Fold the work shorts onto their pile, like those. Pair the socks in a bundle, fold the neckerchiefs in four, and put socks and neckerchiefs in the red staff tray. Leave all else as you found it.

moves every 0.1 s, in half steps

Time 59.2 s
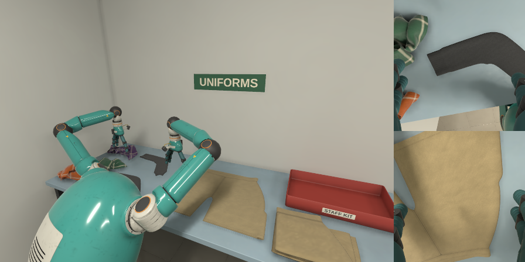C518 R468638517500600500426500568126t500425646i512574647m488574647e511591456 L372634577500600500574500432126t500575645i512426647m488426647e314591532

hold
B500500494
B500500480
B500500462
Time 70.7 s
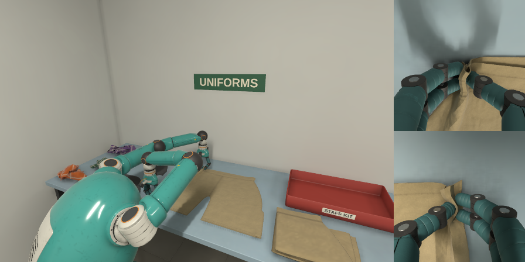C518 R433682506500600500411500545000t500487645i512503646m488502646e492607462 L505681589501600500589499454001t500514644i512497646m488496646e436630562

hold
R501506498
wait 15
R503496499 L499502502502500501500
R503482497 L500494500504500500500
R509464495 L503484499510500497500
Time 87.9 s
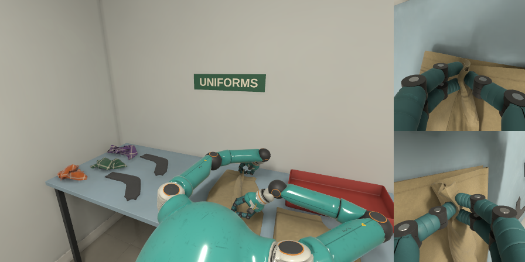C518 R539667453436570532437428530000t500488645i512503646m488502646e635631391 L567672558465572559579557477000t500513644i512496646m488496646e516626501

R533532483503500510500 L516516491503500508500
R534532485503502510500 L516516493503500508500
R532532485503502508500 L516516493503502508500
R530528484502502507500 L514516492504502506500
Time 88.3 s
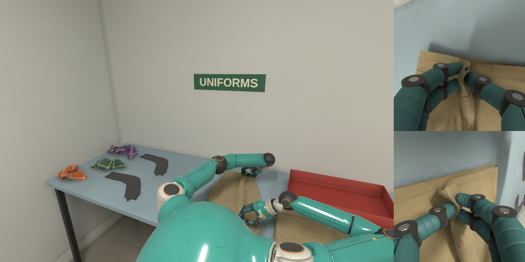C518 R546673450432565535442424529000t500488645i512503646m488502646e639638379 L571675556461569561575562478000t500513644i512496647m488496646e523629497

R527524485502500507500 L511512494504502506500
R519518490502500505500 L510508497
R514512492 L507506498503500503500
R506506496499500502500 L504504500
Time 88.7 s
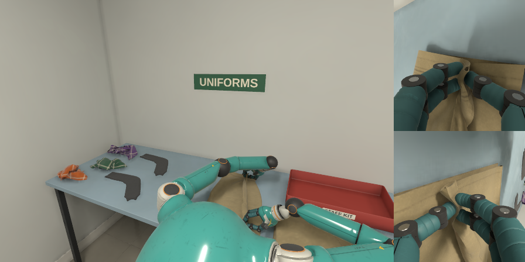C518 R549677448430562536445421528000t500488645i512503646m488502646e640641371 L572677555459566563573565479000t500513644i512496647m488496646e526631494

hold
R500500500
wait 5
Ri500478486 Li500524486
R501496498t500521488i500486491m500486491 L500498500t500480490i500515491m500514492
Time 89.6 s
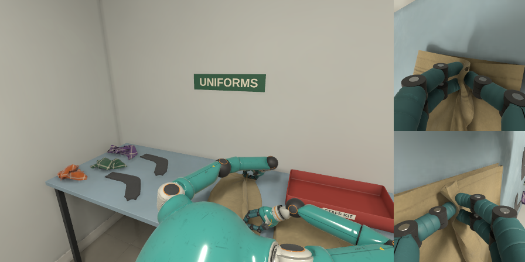C518 R550677448430562536445421528000t500488645i512503646m488502646e640641371 L573677555459566563573565479000t500513644i512496647m488496646e527631493

R501494498t500505497i500503498m500504498 L502496501t500496498i500497498m500497498
R501494498t500492500i500515500m500516500 L502494501t500507501i500484500m500484500
R500494500501500498500t500489502i500517501m500518501 L503496499t500510502i500483500m500482501
R503494499t500487502i500516501m500516501 L503496499498500499500t500511502i500484500m500483501
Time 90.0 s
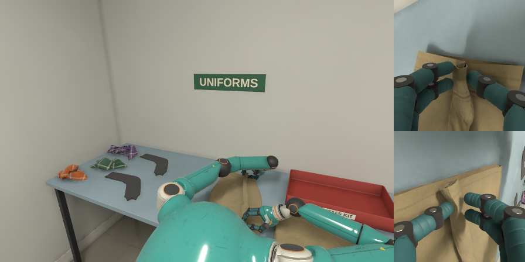C518 R550676448430562536445421528018t500482645i512517646m488517646e640641370 L573676555459566563573565479020t500520645i512483646m488482646e527631493

R508496497t500494501i500507501m500508501 L506498496t500506501i500492500m500492500
R516498493t500499500m500502500 L511500494499502497500t500501500i500498500m500498500
R523500490i500499500m500499500 L517500490501502496500
R529500486498500499500 L520498487501500496500t500492498i500505499m500506499
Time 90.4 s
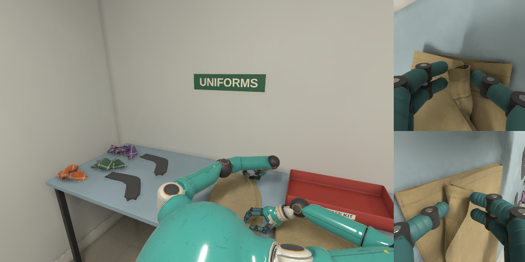C518 R554675446430562536445422528026t500478646i512521647m488521647e641640367 L576676553461567563574564479027t500523645i512478646m488478646e528631492

R533500483499500497500i500499500e502486467 L524500484500502496500t500486495i500510497m500510497
R534498485499500497500m500499500e502484468 L526500484500502496500t500483494i500512496m500513496
R532496485e499486470 L523498485500502496500t500505502i500497501m500497501
R534496485499500497500 L526496482500502494500
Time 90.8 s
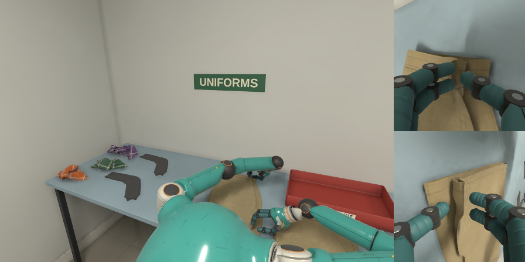C518 R561675442431563535443423529024t500479645i512520647m488520646e641637359 L581676550464569563576561477011t500513643i512485644m488485645e532631488

R533496487497500492500 L525496480497502492500i500492503
R532492489494500489500 L523492479495504490500
R528482494492500486500 L516486481494504487500
R524474499492500486500 L512480481492502486500
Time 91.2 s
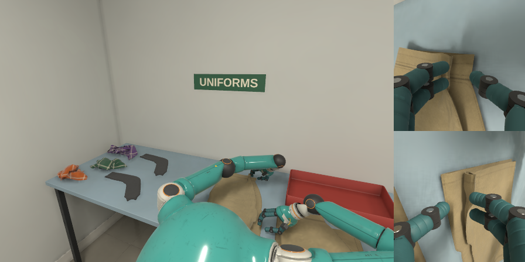C518 R568672441437571532437429532024t500479645i512520647m488520646e641633356 L586673545471573562580554473025t500522646i512479646m488479646e531629488

R521468502492500486500 L509474482492502488500
R516468502492500486500 L507470483494504489500
R514466503494500489500 L503470482495502490500
R513466505494500489500 L500472485495502491500
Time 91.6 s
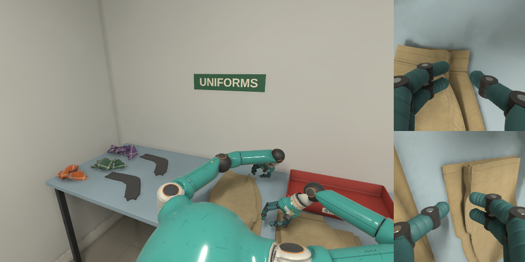C518 R571666441443577529431436535024t500479645i512520647m488520646e641628359 L587668542478578559583546470025t500522646i512479646m488479646e527624492

R509470506495500490500 L501474487494502493500
R506472507497500492500 L501476487496502494500
R505478504496500494500 L499482491498502495500
R503486503 L500488494497500497500
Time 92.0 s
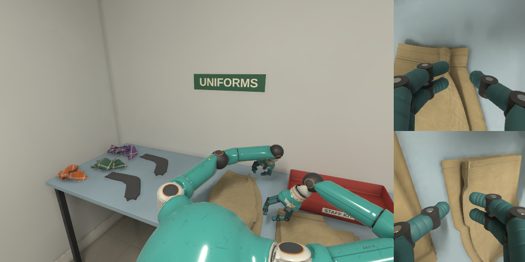C518 R573660442449582526427442537024t500479645i512520647m488520646e641625363 L587663539483581557585541467025t500522646i512479646m488479646e524621495

R501494503499500497500 L501494498
L500498500500500500500
L500500500
hold
R498500499t500497500i500503500m500503500 L499502502t500503500i500497500m500497500
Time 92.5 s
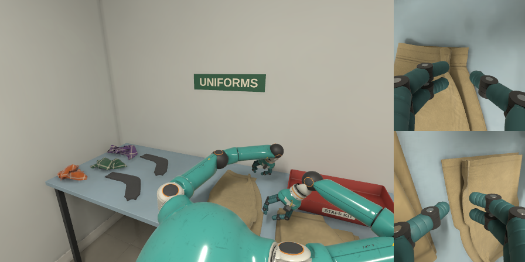C518 R573660442449582526427443537024t500479645i512520647m488520646e641624364 L587662539483581556585541467025t500522646i512479646m488479646e524620495

R488500502498500495500 L493502506497500497500
R477502504494500489500e494482538 L487500512492502493500t500503500i500497500
R465504508490500481500 L477502521489502489500
R456506508488500476500 L473504526486504486500
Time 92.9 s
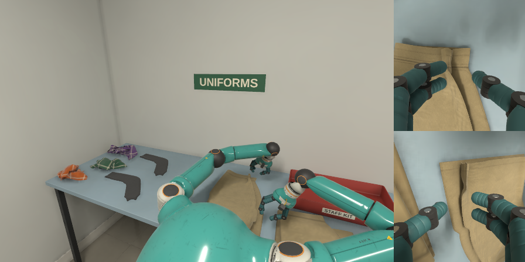C518 R569660443456587522422451540030t500476646i512523647m488523646e640622371 L585663541487584553587535465031t500525646i512476647m488476646e519620499

R454512508487500473500 L473506526485504483500
R457518507485500473500 L475508525485504483500
R463520507485502473500 L479512522485502483500
R468522505488502471500 L483514521485502483500
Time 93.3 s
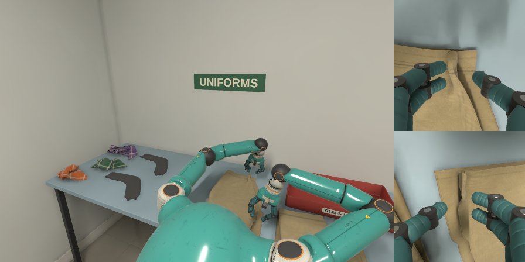C518 R560664444475596512415472544030t500476646i512523647m488523646e633616391 L580665547500590543589520459031t500525646i512476647m488476646e507622506

R473524504488500471500 L486518520484504485500
R477528504487500473500 L489518517486504486500
R482536502488500480500 L493526517488504487500
R487540499492500486500 L496532516492502488500
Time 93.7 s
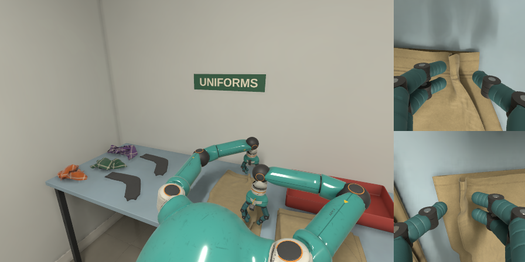C518 R556671445494600503411493546030t500476646i512523647m488523646e625614405 L578669550511594533589506455031t500525646i512476647m488476646e501625510

R492540499495500490500 L497536512495500491500
R494538500496500494500e488506519 L500536506498502495500
R497530501497500497500e493508512 L502528505497502497500
R500520500 L500518504
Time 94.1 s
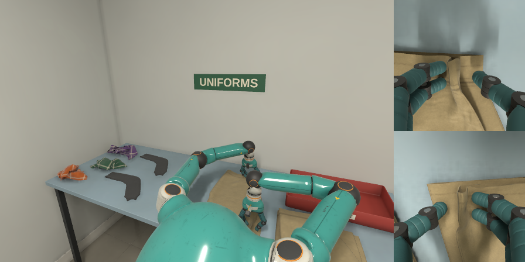C518 R555678444499600500411499546030t500476646i512523647m488523646e622615410 L577676552515594531589501455031t500525646i512476647m488476646e498629511

R501512498 L502510501
L500502500
hold
hold
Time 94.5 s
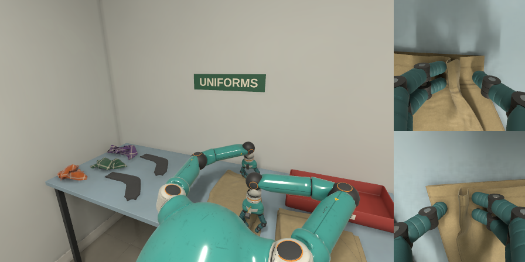C518 R555680444500600500411500546030t500476646i512523647m488523646e622617411 L577678552515594530589500455031t500525646i512476647m488476646e498630511

Rt500504500i500496500m500496500 Lt500495500i500504500m500504500
Rt500505500i500495500m500495500 Lt500494500i500505500
Rt500505500i500495500 Lm500504500
Rt500505500i500495500m500495500 Lt500494500i500505500m500504500
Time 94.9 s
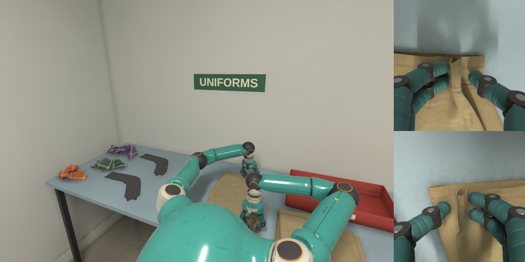C518 R555680444500600500411500546021t500481645i512519647m488519646e622617410 L577678552515594530589500455022t500519646i512480647m488480646e498630511

Rt500505500i500495500m500495500 Lt500494500i500505500m500504500
Rt500505500i500495500m500495500 L500500500501500498500t500494500i500505500m500504500
Rt500505500i500495500m500495500 Lt500494500i500505500m500504500
Rt500505500i500495500m500495500 Lt500494500i500505500m500504500
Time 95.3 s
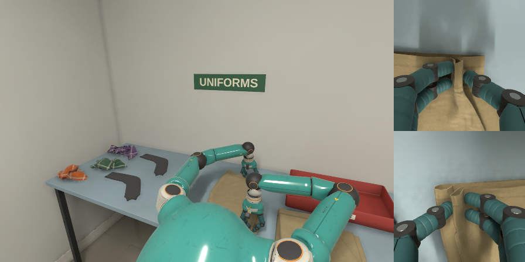C518 R555680444500600500411500546010t500486646i512514647m488513647e622617410 L577678552516594530589500455010t500512646i512486647m488484646e497630511

Rt500505500i500495500m500495500 Lt500494500i500505500m500505500
Rt500505500i500494500m500495500 Lt500494500i500505500m500505500
Rt500505500i500494500m500495500 Lt500494500i500505500m500505500
Rt500506500i500494500m500495500 Lt500494500i500506500m500505500
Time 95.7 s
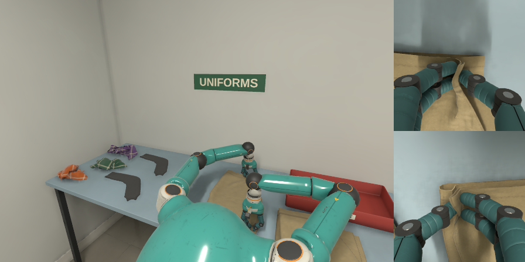C518 R555680444500600500411500546000t500491646i512508647m488508647e622617410 L577678552516594530589500455001t500507646i512490647m488488647e497630511

Rt500506500i500494500m500494500 Lt500494499i500506499m500505500
Rt500507499i500493499m500494499 Li500507499m500506500
Rt500502499i500492499m500492499 Lt500497498i500508498m500507499
Rt500507497i500493497m500494498 Li500503499m500508499
